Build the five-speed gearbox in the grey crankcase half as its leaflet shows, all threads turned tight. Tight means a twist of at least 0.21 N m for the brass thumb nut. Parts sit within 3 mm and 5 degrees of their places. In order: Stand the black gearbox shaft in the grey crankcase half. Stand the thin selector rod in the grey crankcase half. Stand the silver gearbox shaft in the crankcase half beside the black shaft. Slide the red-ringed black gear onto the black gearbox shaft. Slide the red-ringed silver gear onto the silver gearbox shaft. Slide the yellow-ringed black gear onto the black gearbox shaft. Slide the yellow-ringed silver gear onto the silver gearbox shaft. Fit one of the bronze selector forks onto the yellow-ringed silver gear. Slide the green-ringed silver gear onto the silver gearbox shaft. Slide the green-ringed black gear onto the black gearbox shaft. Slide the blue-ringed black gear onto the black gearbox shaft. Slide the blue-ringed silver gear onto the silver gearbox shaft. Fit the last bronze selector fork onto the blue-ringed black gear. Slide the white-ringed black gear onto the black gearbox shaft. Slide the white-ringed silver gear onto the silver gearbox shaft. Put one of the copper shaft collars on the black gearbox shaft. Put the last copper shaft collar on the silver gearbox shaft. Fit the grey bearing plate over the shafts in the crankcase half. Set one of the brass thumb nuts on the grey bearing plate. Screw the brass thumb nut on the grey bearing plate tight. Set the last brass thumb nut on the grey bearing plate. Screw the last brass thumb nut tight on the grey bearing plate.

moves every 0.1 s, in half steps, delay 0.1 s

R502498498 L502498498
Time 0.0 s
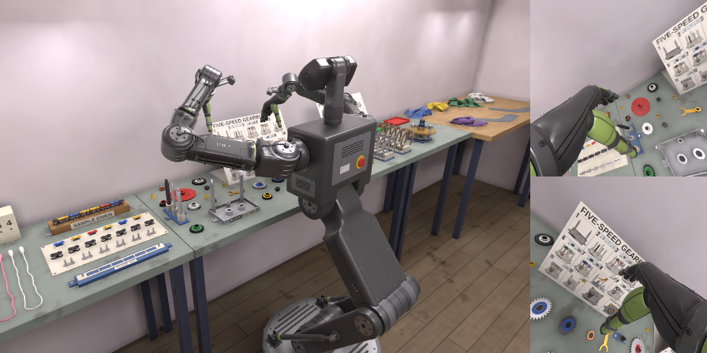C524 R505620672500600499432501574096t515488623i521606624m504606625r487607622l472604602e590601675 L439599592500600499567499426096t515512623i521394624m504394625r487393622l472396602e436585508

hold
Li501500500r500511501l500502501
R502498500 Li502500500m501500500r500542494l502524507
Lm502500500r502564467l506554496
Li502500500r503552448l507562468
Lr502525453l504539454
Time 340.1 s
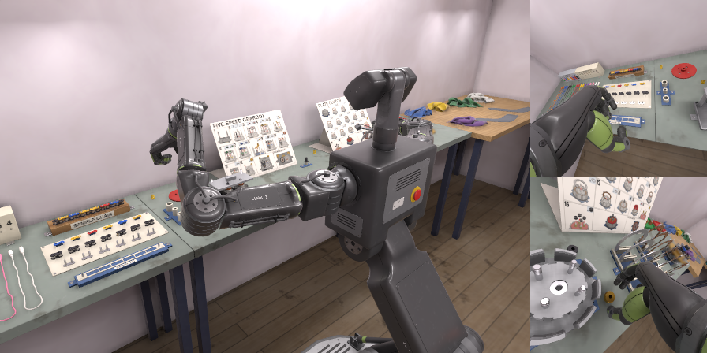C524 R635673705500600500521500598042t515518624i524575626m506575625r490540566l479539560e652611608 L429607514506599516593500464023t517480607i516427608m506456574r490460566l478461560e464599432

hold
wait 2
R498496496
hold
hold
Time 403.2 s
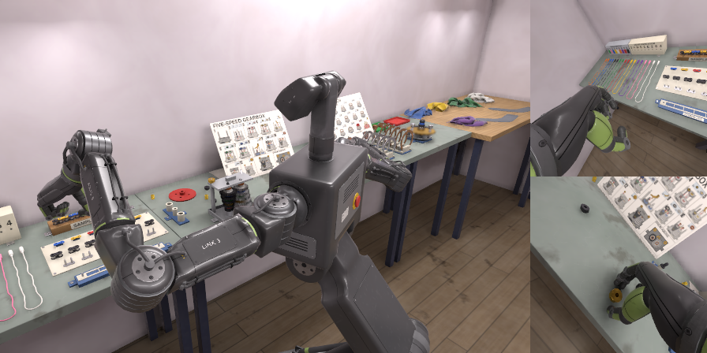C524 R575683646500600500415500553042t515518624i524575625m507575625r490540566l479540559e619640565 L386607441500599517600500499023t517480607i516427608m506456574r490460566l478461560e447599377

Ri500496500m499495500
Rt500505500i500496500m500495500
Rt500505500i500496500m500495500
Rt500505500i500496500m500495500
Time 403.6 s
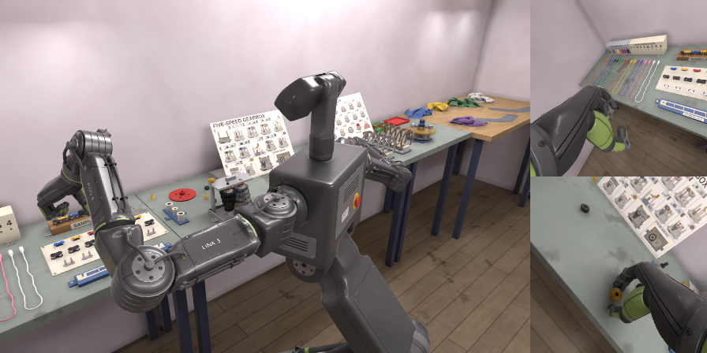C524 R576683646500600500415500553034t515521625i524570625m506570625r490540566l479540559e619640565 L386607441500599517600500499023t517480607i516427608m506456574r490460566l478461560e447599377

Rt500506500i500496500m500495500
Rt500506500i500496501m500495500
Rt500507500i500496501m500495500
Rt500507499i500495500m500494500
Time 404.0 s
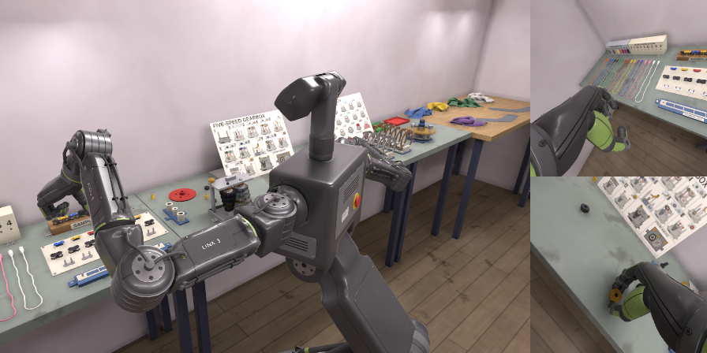C524 R576683646500600500415500553025t515524625i524565625m507563626r490540566l479540559e619640565 L386607441500599517600500499023t517480607i516427608m506456574r490460566l478461560e447599377

Rt500503499i500493499m500500499
Rt500509498i500496499m500497499
Rt501517496i499493498m499494497r500500498l500500498
Rt502525493i498491497m499490496r500500497
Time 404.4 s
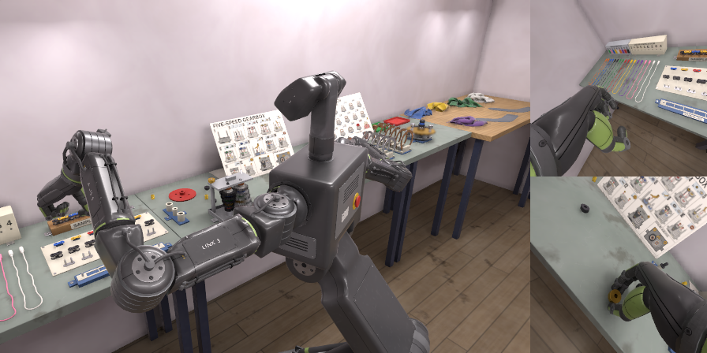C524 R575683646500600500415500553022t515524625i524562626m507562625r490540566l479540559e619640565 L386607441500599517600500499023t517480607i516427608m506456574r490460566l478461560e447599377

Rt502526492i498489496l501500497
Ri498488496m500490495r500500497
Rr500500497l501501498
Rl500500498
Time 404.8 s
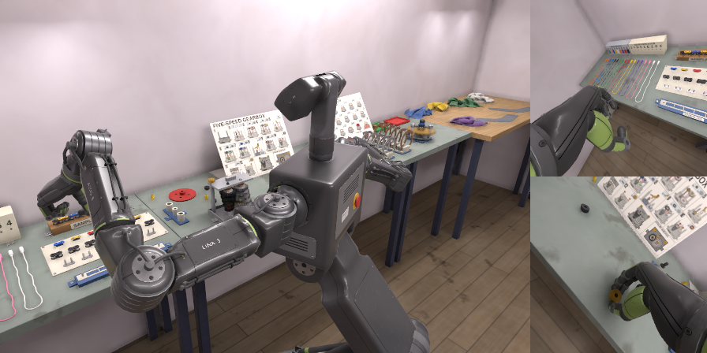C524 R576683646500600500415500553020t515527625i524562626m506561625r490540563l479540556e619640565 L386607441500599517600500499023t517480607i516427608m506456574r490460566l478461560e447599377

R500502500m499490496r500500497l500500498
R500494500
R500484500r500501497l500501498
R498474500t503521494i497489496m500491496l500501498
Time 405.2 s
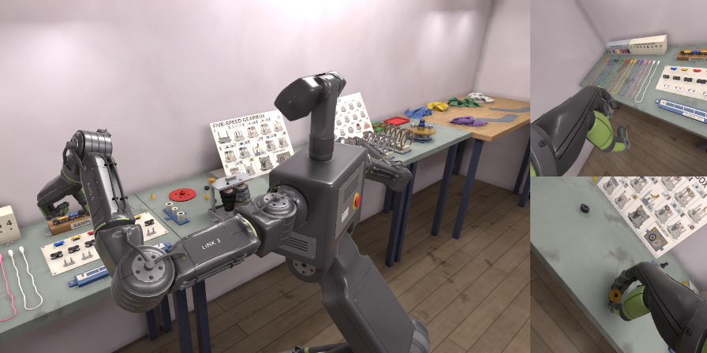C524 R576683646500600500415500553019t515527625i525562626m506560625r490540560l479540554e619640565 L386607441500599517600500499023t517480607i516427608m506456574r490460566l478461560e447599377

R498470500t503518496i498491497m500492497r500501498l500501498
R500478500r500501498l500501498
Rt502518495
Rr500501499
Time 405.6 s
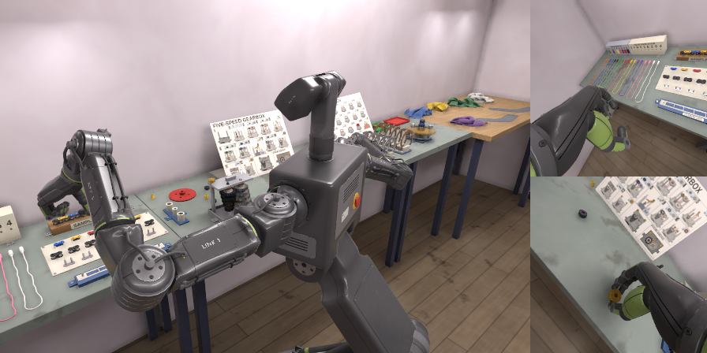C524 R576678646500600500415500553020t515526625i524562626m506561625r490541557l478541552e620638565 L386607441500599517600500499023t517480607i516427608m506456574r490460566l478461560e447599377

hold
hold
R494468498500492500500
R490438496500482500500
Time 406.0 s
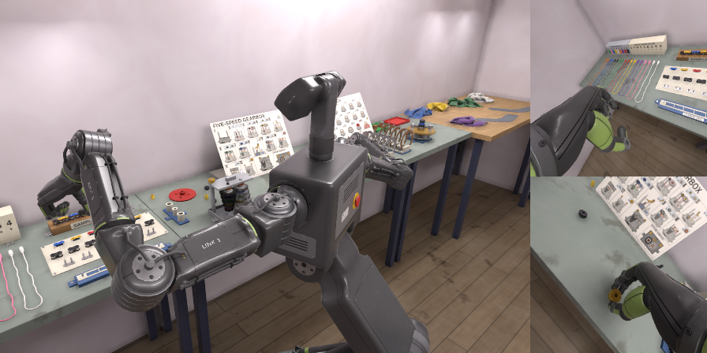C524 R576678646500600500415500553020t515526625i524563626m506561626r490542556l478542551e620638565 L386607441500599517600500499023t517480607i516427608m506456574r490460566l478461560e447599377

R482414493500476500500t502519495i498490497r499501500e497474524
R473402487500476500500e493474528
R465396486500478500500t502520494i498489496e491468532
R461396484500480500500t503522493i498488496m499490496e490466534
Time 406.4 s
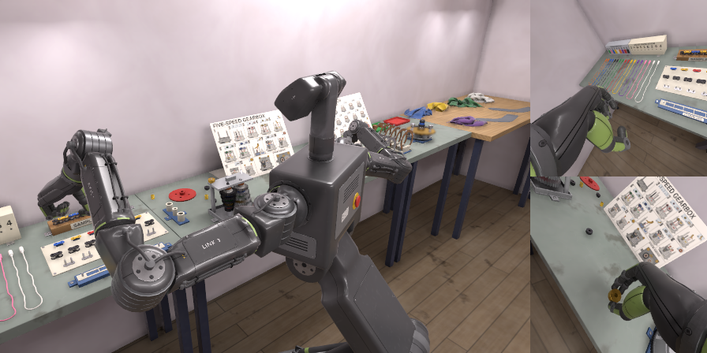C524 R572661645500600500408500539020t515527625i524563626m506561626r490543556l478542551e619633570 L386607441500599517600500499023t517480607i516427608m506456574r490460566l478461560e447599377

R457400482500480500500t503524492i497487495m499489495e486466537
R453402480500480500500e480466541
R449404478500480500500e476466541
R447406476500480500500
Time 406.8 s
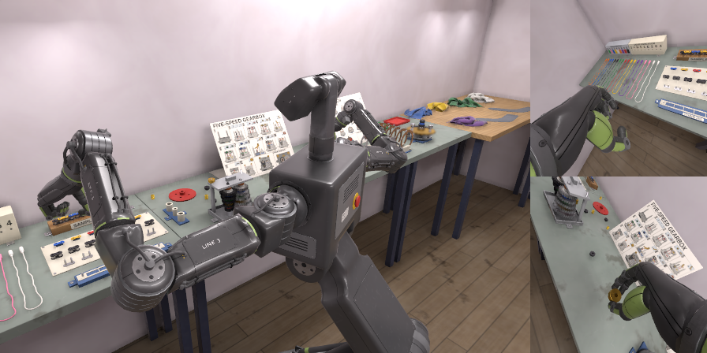C524 R563640641500600501403500525019t516527625i524563626m506560625r490543556l478542551e616626578 L386607441500599517600500499023t517480607i516427608m506456574r490460566l478461560e447599377

R443408474500480500500
R439412473498482500500
R435416469498480500500
R430420467500480500500t501523493m500490496
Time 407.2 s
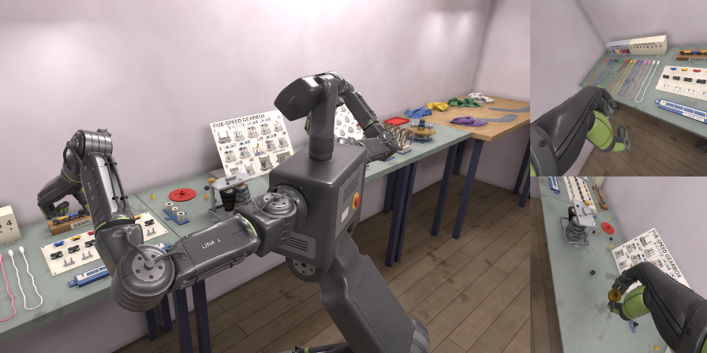C524 R551621635500600501401500510019t516527625i523563626m506560625r490543556l478542551e610617587 L386607441500599517600500499023t517480607i516427608m506456574r490460566l478461560e447599377

R424426467500480500500
R420432465500478500500
R416442462500476500500
R412452460500476500500
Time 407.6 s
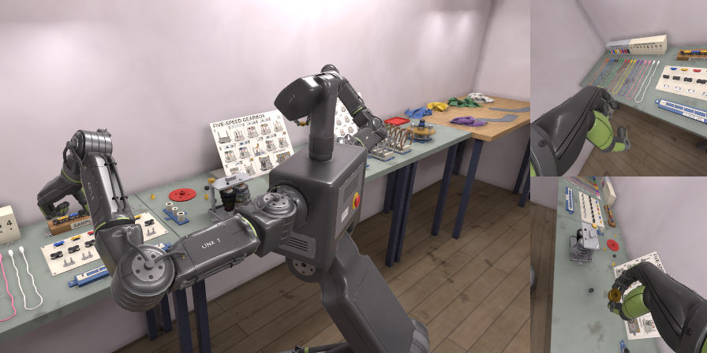C524 R535605628500600500400500495019t516527625i523563626m506560625r490543556l478542551e600606596 L386607441500599517600500499023t517480607i516427608m506456574r490460566l478461560e447599377

R408464458500476502500
R404476456500474502500t500524493
R404494456500474502500
R404512458500474500500e449468514
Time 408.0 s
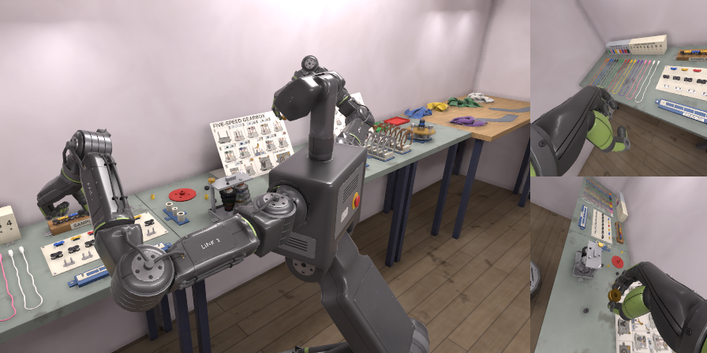C524 R515597620500600500403500476019t516527625i523563626m506560625r490543556l478542551e588596601 L386607441500599517600500499023t517480607i516427608m506456574r490460566l478461560e447599377

R408530460502474500500t500522493i499488496m500491496e456474510
R412542460502474502500t501524492i499487496
R420556463500472502500
R426568467500472502500m499490495
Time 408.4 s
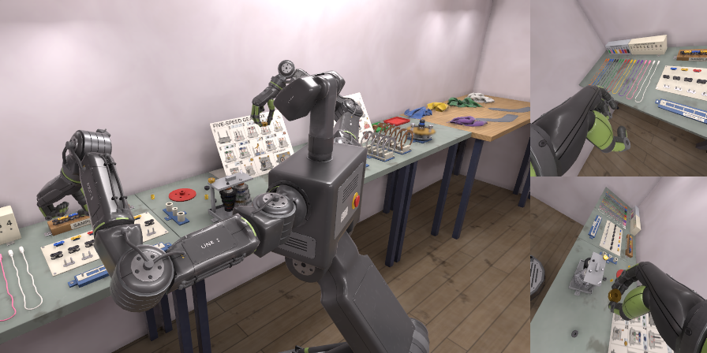C524 R494603611500600501410500457019t515527625i524563626m506560626r490543556l478542551e577591604 L385607441500599517600500499023t517480607i516427608m506456574r490460566l478461560e447599377

R435578471500474502500
R443584472500474502500
R455590478500474502500
R463590484500472502500e462516506
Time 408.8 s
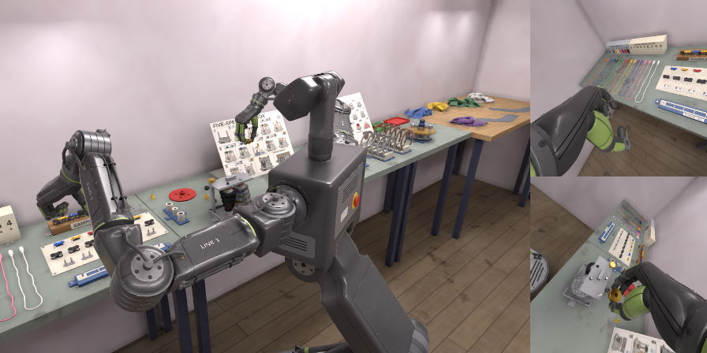C524 R479620604500600500420500440019t514528625i525563626m505560625r490543556l478542551e567592606 L385607441500599517600500499023t517480607i516427608m506456574r490460566l478461560e447599377

R477580489500474502500
R488564495502478502500
R496536496500488500500t503520494m501491496
R500510498500496500500t503516495i497489496m501493497r500501499
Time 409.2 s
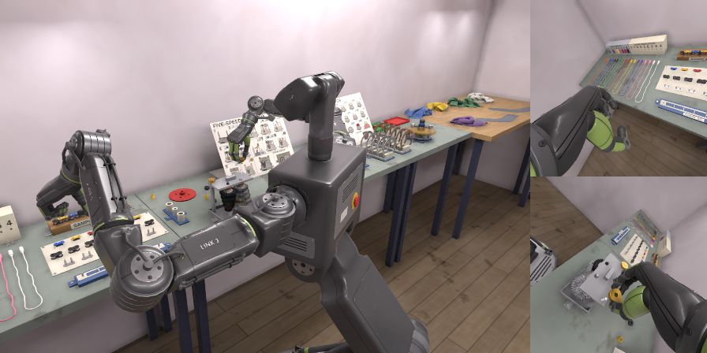C524 R473638601499600500433500426019t514528625i525563626m505560625r490543556l478542551e561596607 L385607441500599517600500499023t517480607i516427608m506456574r490460566l478461560e447599377

hold
R504496500t502517495
Ri498490497
hold
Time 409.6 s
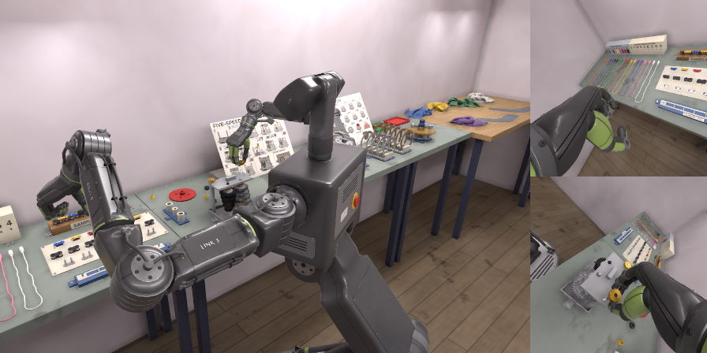C524 R473640601499600500434500424020t515526625i524562625m507560625r490543556l478542551e560597607 L386607441500599517600500499023t517480607i516427608m506456574r490460566l478461560e447599377

hold
hold
hold
R504496500
hold
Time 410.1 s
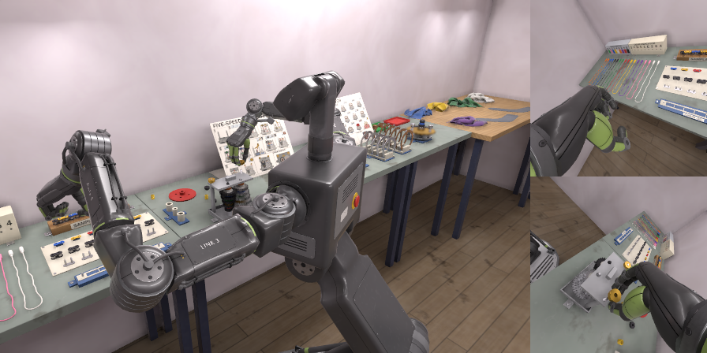C524 R473639601499600500434500425020t515526625i524563626m507560625r490543556l478542551e560597607 L385607441500599517600500499023t517480607i516427608m506456574r490460566l478461560e447599377

hold
hold
R502514500
R502528500
R504530500
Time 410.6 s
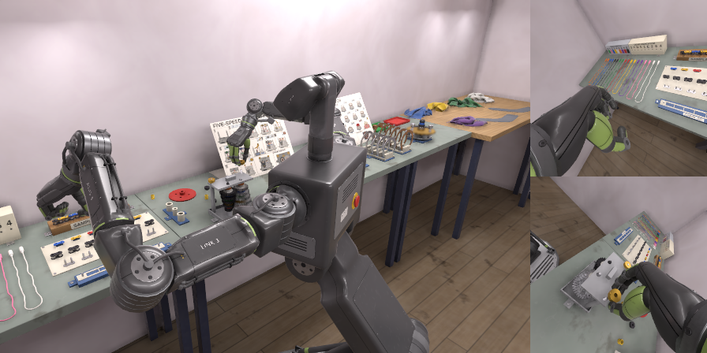C524 R473639601499600500434499425020t515526625i524563626m507560625r490543556l478542551e561597607 L385607441500599517600500499023t517480607i516427608m506456574r490460566l478461560e447599377

R504524500
R502522498
R502520498
Rt502521494i498489497
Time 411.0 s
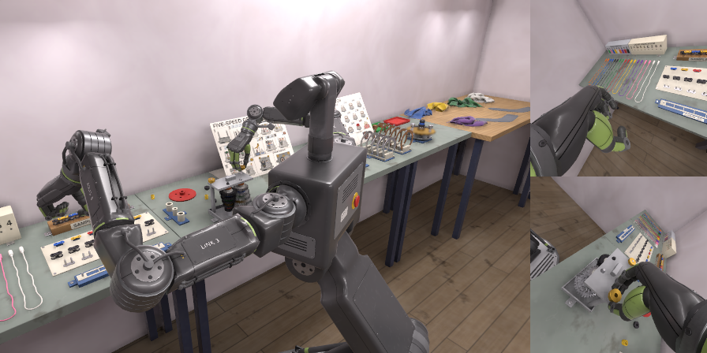C524 R473646601498600500434499425020t515526625i524562625m507559624r490543556l478542551e561599607 L386607441500599517600500499023t517480607i516427608m506456574r490460566l478461560e447599377

R502516500t502524493
Rt501512497m499496499
Rt499503499i500497499m499497499
Rt499505499i500496498m499496498
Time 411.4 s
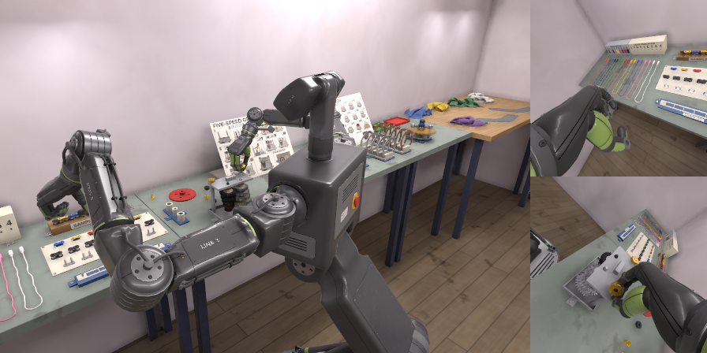C524 R474648602499600500434500425000t517540621i522555624m506554622r490543556l478542551e561600607 L385607441500599517600500499023t517480607i516427608m506456574r490460566l478461560e447599377

R500498498t499507498i500495498
Rt501511496i500497499m500498499
Rt501514495i499495499m500497500
Rm500497500
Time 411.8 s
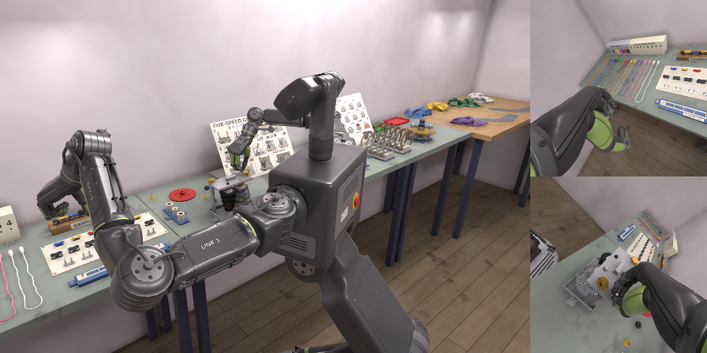C524 R474648601499600500434500425000t516539622i523553623m505551621r490543556l478542551e561600607 L386607441500599517600500499023t517480607i516427608m506456574r490460566l478461560e447599377

Ri499494498
R500498498500504500500t501513495m500497499
R502500500500536500500t501514495i499493498m500497499
R506502502500574498500m500497499e556494496
